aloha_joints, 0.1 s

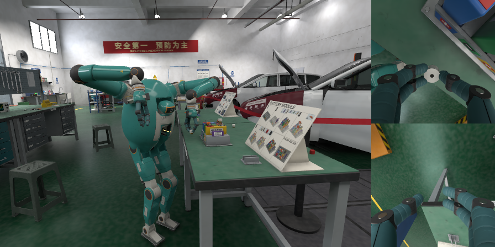R joints 72 113 -54 122 94 -77 -87, 395 -449 205, 28 -16 -95, -46 84 -28, 31, tips 0 -25 146, 12 24 147, -12 24 147. L joints 105 41 -88 119 -88 75 86, 339 24 70, 0 0 -100, 98 -21 0, 17, tips 0 17 144, 12 -16 146, -12 -16 146. Torso joints 470. Base. Camera 1101 -1073 378, -58 79 -19, 81 59 -3
[1.825, 0.722, -1.532, 2.072, -1.530, 1.308, 1.508, 0.13, 0.000, 0.017, 0.144, 0.012, -0.016, 0.146, -0.012, -0.016, 0.146, 1.257, 1.966, -0.935, 2.128, 1.638, -1.346, -1.513, 0.25, 0.000, -0.025, 0.146, 0.012, 0.024, 0.147, -0.012, 0.024, 0.147, 0.470, 0.000, 0.000, 0.000]

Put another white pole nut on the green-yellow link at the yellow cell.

[1.833, 0.726, -1.524, 2.072, -1.516, 1.314, 1.505, 0.02, 0.000, 0.002, 0.138, 0.012, -0.004, 0.142, -0.012, -0.005, 0.142, 1.256, 1.965, -0.935, 2.128, 1.638, -1.346, -1.513, 0.25, 0.000, -0.025, 0.146, 0.012, 0.024, 0.147, -0.012, 0.024, 0.147, 0.470, 0.000, 0.000, 0.000]
